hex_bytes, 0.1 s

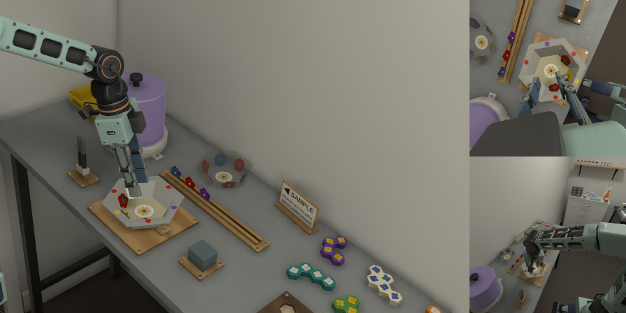R -121 836 1029, 27 96 -6, -18 -1 -98, 40. Base. Camera 1724, 7 59 81, 99 -11 0

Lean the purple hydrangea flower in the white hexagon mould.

8E279F8268117A06A0B52800800800
